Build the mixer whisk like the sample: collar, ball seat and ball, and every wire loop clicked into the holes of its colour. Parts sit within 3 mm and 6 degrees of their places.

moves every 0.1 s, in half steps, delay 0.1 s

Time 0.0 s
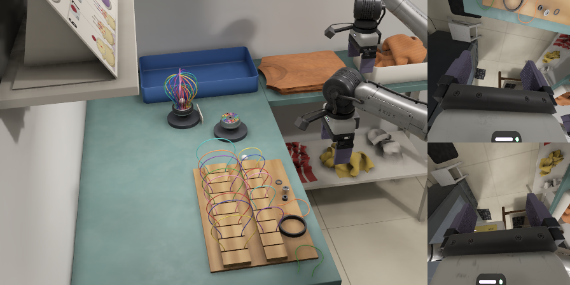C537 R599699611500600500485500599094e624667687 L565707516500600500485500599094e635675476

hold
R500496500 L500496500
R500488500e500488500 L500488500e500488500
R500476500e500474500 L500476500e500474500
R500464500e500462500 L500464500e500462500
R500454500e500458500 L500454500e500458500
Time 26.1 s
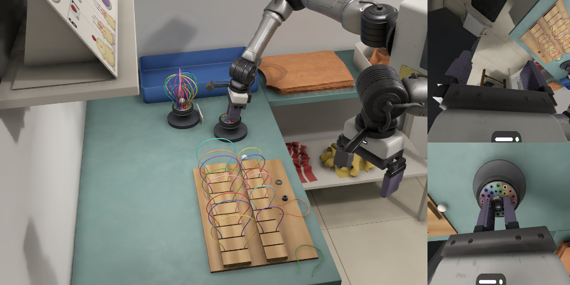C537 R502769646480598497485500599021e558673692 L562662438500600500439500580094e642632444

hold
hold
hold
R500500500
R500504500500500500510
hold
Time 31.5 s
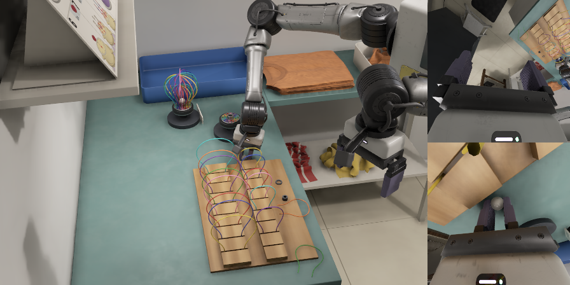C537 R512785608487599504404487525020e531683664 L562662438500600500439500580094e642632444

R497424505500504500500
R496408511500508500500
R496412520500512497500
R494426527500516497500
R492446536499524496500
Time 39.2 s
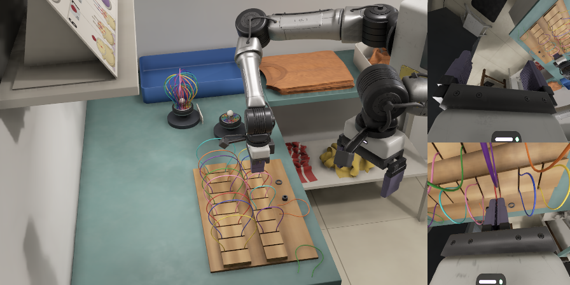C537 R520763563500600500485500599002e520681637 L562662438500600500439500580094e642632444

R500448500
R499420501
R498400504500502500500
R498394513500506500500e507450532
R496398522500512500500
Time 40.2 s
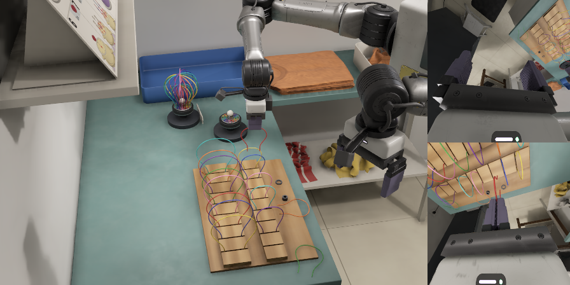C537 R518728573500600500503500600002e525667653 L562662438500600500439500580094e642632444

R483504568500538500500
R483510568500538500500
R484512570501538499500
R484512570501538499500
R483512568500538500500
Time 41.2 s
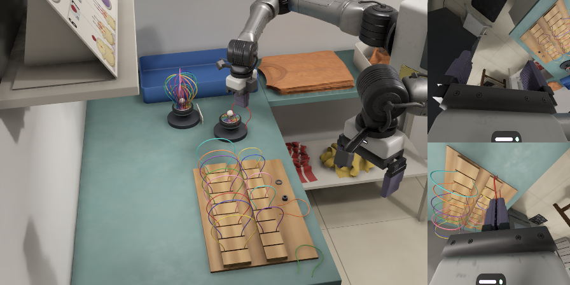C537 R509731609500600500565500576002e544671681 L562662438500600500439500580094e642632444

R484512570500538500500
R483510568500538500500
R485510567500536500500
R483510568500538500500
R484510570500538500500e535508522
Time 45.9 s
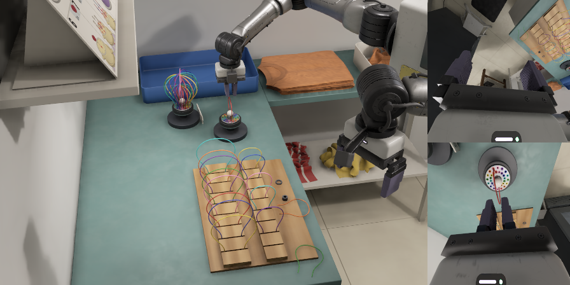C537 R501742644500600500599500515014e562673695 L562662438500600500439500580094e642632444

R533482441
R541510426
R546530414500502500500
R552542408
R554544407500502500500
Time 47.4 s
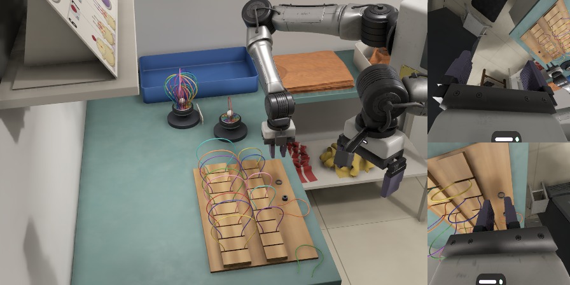C537 R538763580500600500599500512023e524680651 L562662438500600500439500580094e642632444

R554544407e476544385
R552544408e487548389
R551544410e497548391
R548542415499502501500e505546400
R540532430e508536418
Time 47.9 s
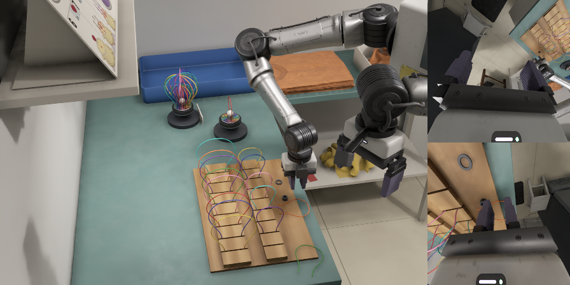C537 R552775556500600501599500511023e519692621 L562662438500600500439500580094e642632444

R529524451
R514512477
R505504493
hold
hold
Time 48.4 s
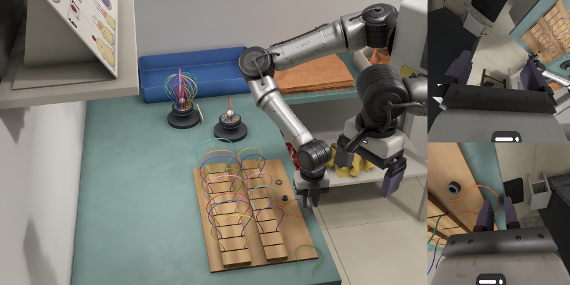C537 R558780545499600500600500510023e521698608 L562662438500600500439500580094e642632444

hold
hold
R499498501
hold
R499500501
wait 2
R500512500
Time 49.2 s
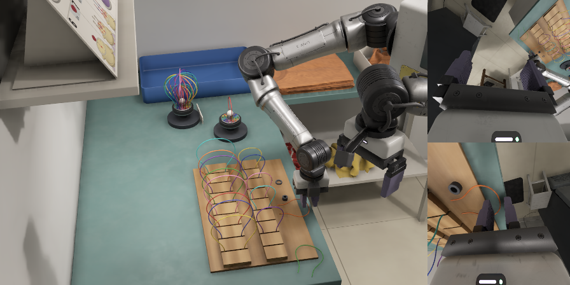C537 R558780545500600500600500510023e521698608 L562662438500600500439500580094e642632444

R500522500
R500524500
R500518500
hold
hold
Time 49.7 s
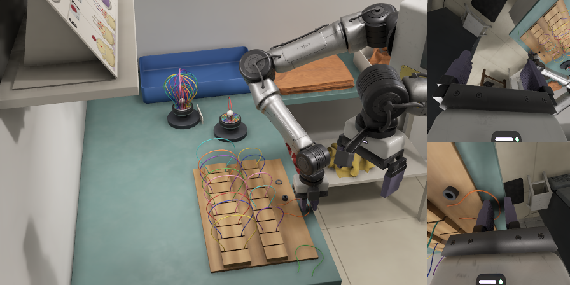C537 R558784545500600500600500510023e522700607 L562662438500600500439500580094e642632444

hold
R499500499500500500478
hold
R500500500
hold
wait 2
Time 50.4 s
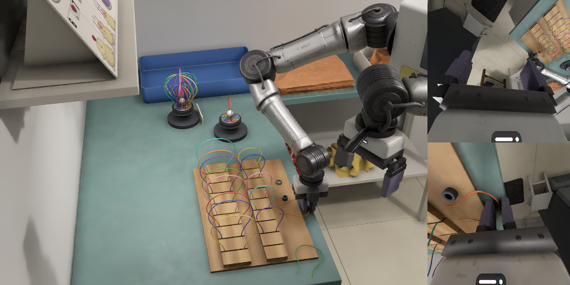C537 R558785545500600500600500510010e522700607 L562662438500600500439500580094e642632444

hold
hold
R500486500
R500460500
R499430501
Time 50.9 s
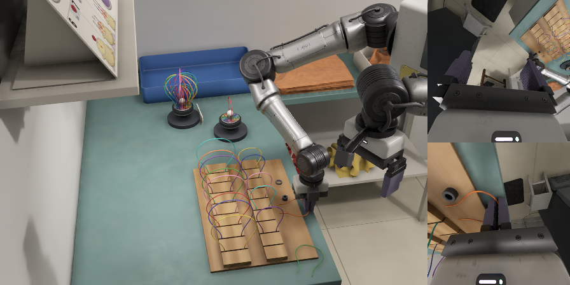C537 R558784545500600500600500510005e522700608 L562662438500600500439500580094e642632444

R497406503500498497500e484442515
R496394511502494496500e483432520
R494392521500488494500e485432537
R491404535502482490500e490438552
R487424549505478488500e493444565
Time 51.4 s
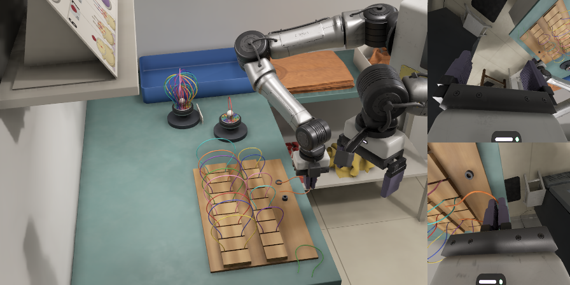C537 R557760547502600500599498514005e518686614 L562662438500600500439500580094e642632444

R482448558505474485500
R480468568505468485500
R480482574507466483500
R478490575508466482500
R479494572508466482500
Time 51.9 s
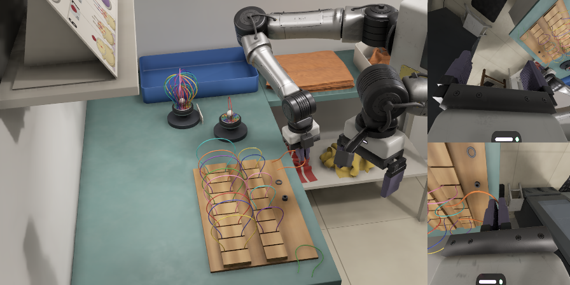C537 R553747563514599506591485538005e518676633 L562662438500600500439500580094e642632444

R477494574510466484500
R477494577511466485500
R477494577514464485500e516486545
R477496577515464487500
R476494575513466488500
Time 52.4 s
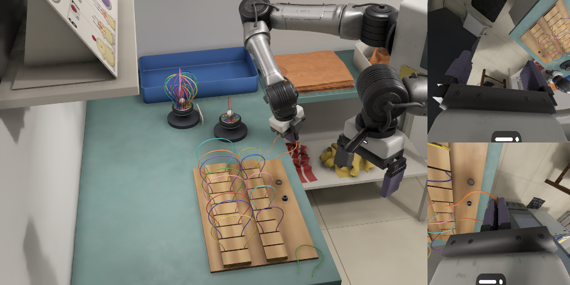C537 R547746582524595520572468562005e523673649 L562662438500600500439500580094e642632444

R477494577513466488500
R476494575516464488500
R474494574518464490500
R473494575516466491500
R474500576517466493500
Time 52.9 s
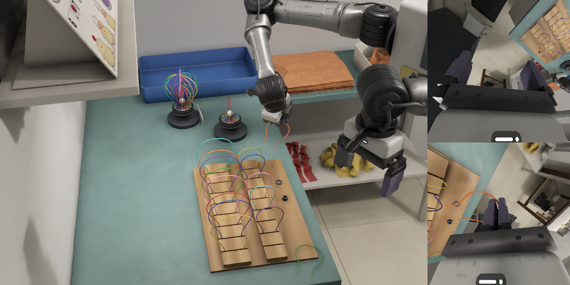C537 R541744602525588540546453575005e528672659 L562662438500600500439500580094e642632444

R474512574517468493500e514498525
R476530564516470494500
R480550555513474497500
R485574543510478499500
R490592531507484499500
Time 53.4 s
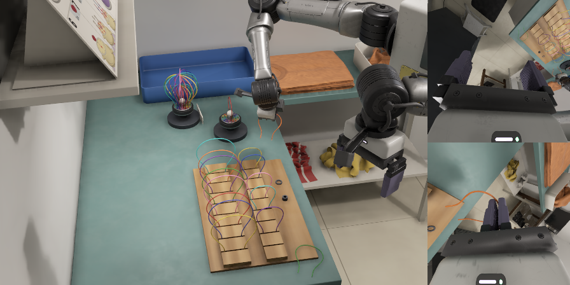C537 R534750620517580558521440577005e531674665 L562662438500600500439500580094e642632444

R493592517506492500500
R495574507501496501500e490534477
R499546501e497526487
R501520501
R500504500
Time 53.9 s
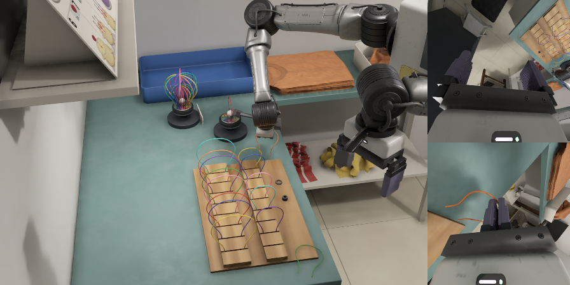C537 R533769625512578562515437576005e529682659 L562662438500600500439500580094e642632444

hold
hold
hold
R498508491
R495514483496500501500
R496506477489500502500
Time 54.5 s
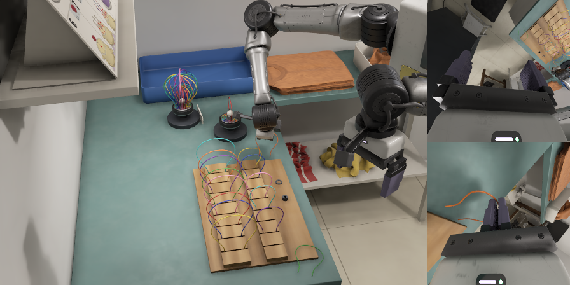C537 R532771624512578562515437576005e528682658 L562662438500600500439500580094e642632444

R496492480481500503500
R496486477474500504500
R496484474470500505500
R496484474468500507500
R496486477468500507500
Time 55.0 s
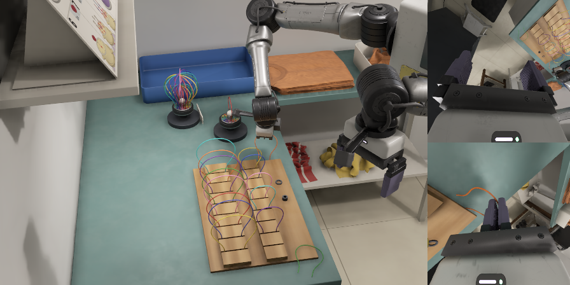C537 R531769618509589545517455587004e530680662 L562662438500600500439500580094e642632444

R496488477470500505500
R496488474470500505500
R497486476471500507500
R497482476471500507500
R495474473470500505500
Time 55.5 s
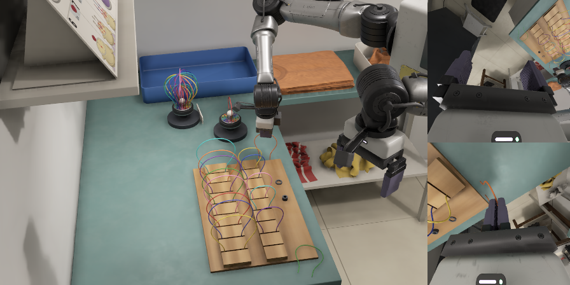C537 R530765611503598519519481596002e536677671 L562662438500600500439500580094e642632444

R493464471473500505500
R493450477480500504500
R498436486486500502500
R496414496493502501500
R494398505499506499500
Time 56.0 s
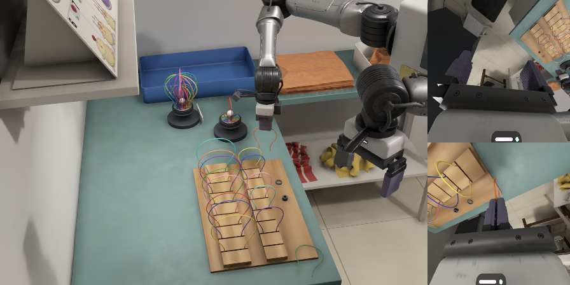C537 R529752606500600500519500598002e542674679 L562662438500600500439500580094e642632444

R488390516501510499500
R481394527500516500500
R473412542500522500500
R467434550501528499500
R458456558501534499500
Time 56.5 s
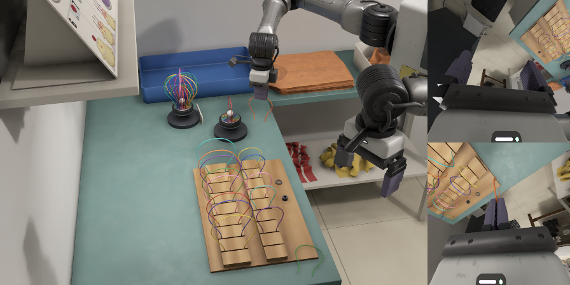C537 R524726613500600499533501595002e552671688 L562662438500600500439500580094e642632444

R454474562501538499500e534510523 Le500500500
R453492568500540500500
R454504565501540501500
R453510568501540501500
R452510567501540501500
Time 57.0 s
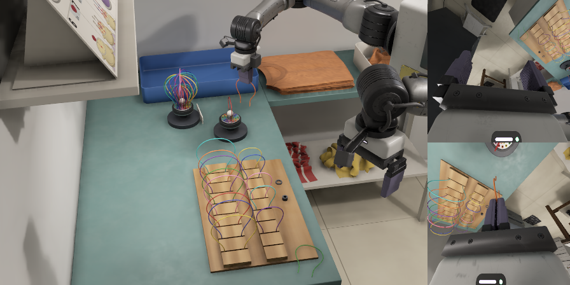C537 R512722629500600500563500578002e561672694 L562662438500600500439500580094e642632444

R454510565500540500500
R457510563500538500500
R464508550501530501500
R474506537501520501500
R486502518500510500500
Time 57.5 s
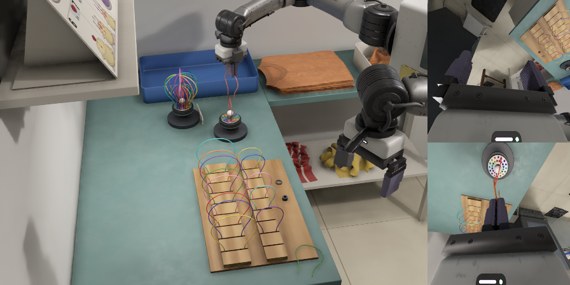C537 R501724645500600500584500554002e564672696 L562662438500600500439500580094e642632444

R495500507500504500500
Re503508500
hold
hold
hold
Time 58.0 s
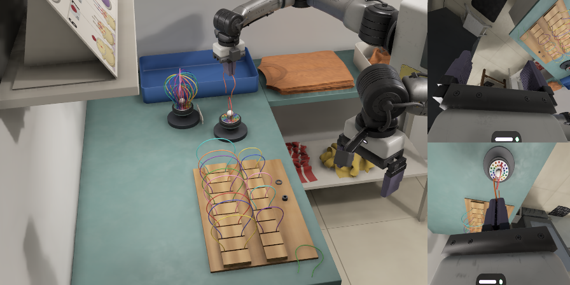C537 R500725646500600500586500552002e565673696 L562662438500600500439500580094e642632444

hold
hold
R501500499
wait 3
R500520500502500496500
R499542501502500493500
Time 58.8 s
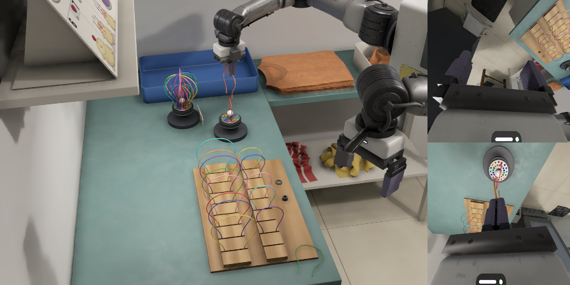C537 R500725646500600500586500552002e565673696 L562662438500600500439500580094e642632444

R500562500502500493500
R500574500
R500574500
R500566500
R500548500
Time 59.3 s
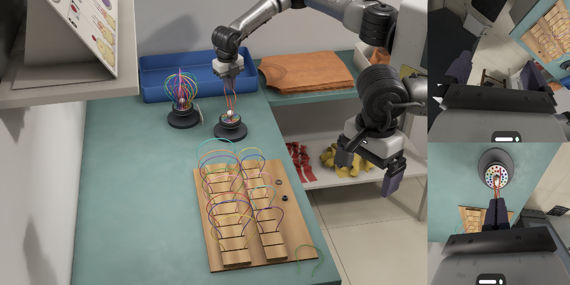C537 R500740646504600501586496552002e560672694 L562662438500600500439500580094e642632444

R500532500
R500522500
R500518500
R500510500
hold
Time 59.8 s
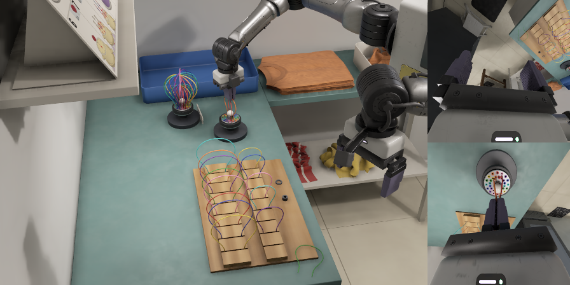C537 R500749646504600501586496551002e558672692 L562662438500600500439500580094e642632444

hold
R500500500500500500512
hold
hold
hold
R500498500
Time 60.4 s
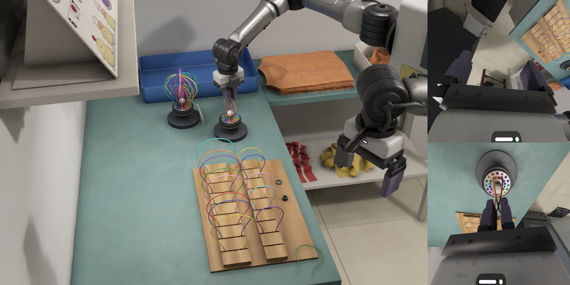C537 R500750646504600501586496551014e558672692 L562662438500600500439500580094e642632444

R499494499498500504500
R496490498498500507500
R490494495498500507500
R488500492
R492508491
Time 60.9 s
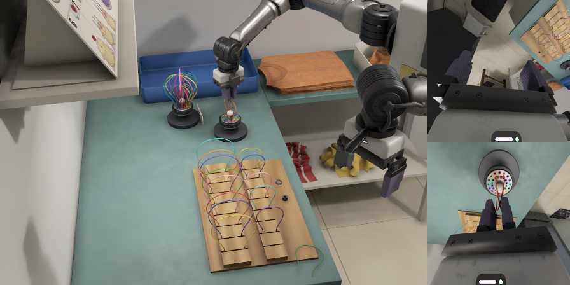C537 R499748646500600500586500551014e559672693 L562662438500600500439500580094e642632444

R499514496
R504518499
R506520500
R506510500
R504500502
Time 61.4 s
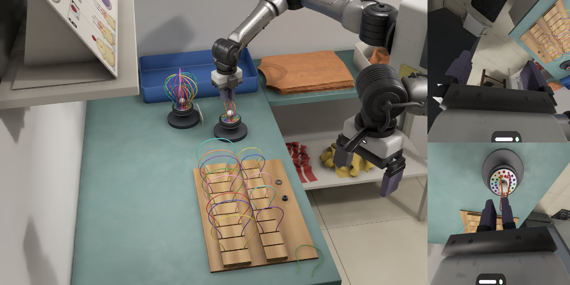C537 R498749644500600500586500552014e557672692 L562662438500600500440500580094e642632444

R507496505e511506506
R509496508e512506508
R509502508e512504508
R508508506
hold
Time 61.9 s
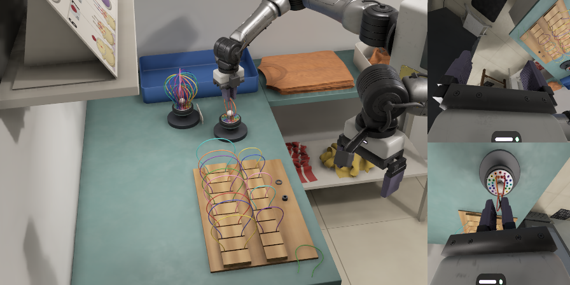C537 R500749646500600500586500551014e559673693 L562662438500600500439500580094e642632444

hold
hold
R500500500500500500486
hold
hold
hold
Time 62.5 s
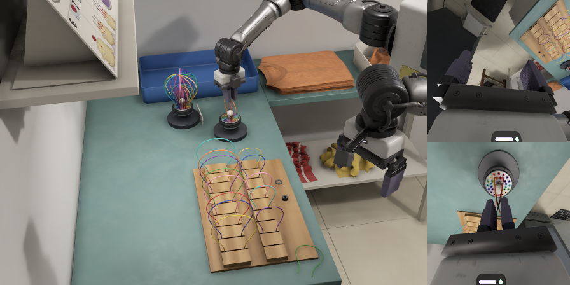C537 R500750646500600500586500552008e560673693 L562662438500600500439500580094e642632444

hold
hold
R500498500
R500494500
R500492500
hold
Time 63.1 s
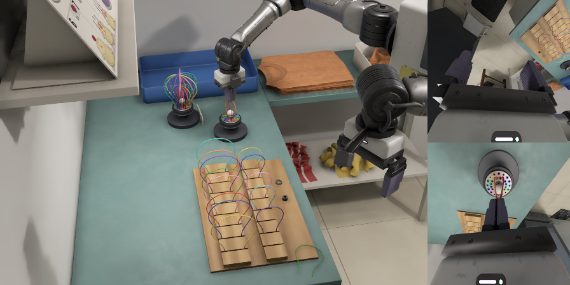C537 R501749646500600500586500552001e560673694 L562662438500600500439500580094e642632444

hold
hold
R499502499
R499506499500500500512
hold
hold
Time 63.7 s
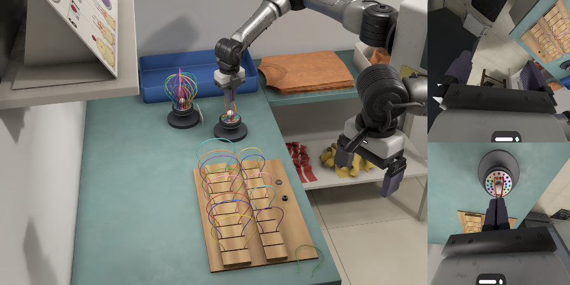C537 R500750646500600500586500552001e560673693 L562662438500600500439500580094e642632444

R501500501
R500498500
R502486496500498500500
R502472490500494500514
R506472479500486500500
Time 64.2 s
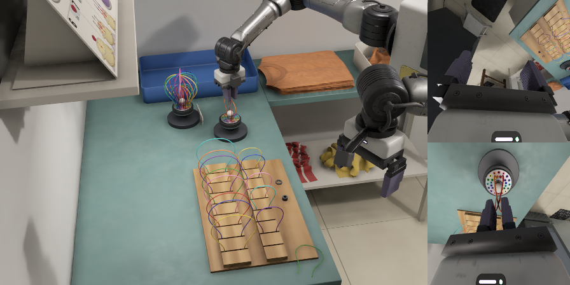C537 R501748645500600500585500552018e560673694 L562662438500600500439500580094e642632444

R509482465500480500500
R515488447500472500500
R517486437500464500500
R517486434500462500500
R517486434500462500500
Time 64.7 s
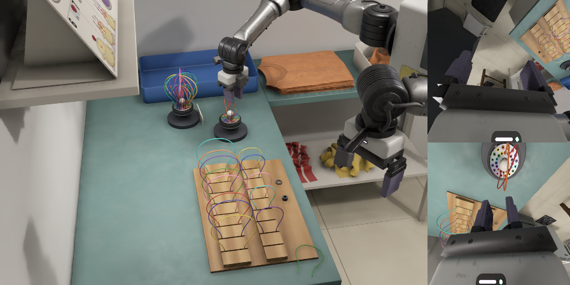C537 R504743634500600500570500571027e557672692 L562662438500600500439500580094e642632444

R518486433500462500500
R518484433500462500500
R517484434500462500500
R517486434501462499500
R517486434500462497500
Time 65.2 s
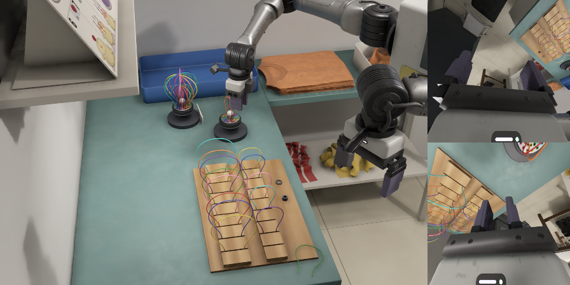C537 R508739616499600500542500591027e549672686 L562662438500600500439500580094e642632444

R517486434499462499500
R518486436500462500500
R520490435500462500500e462490457 Le500498500
R517502434500464500500
R514514440500466500500
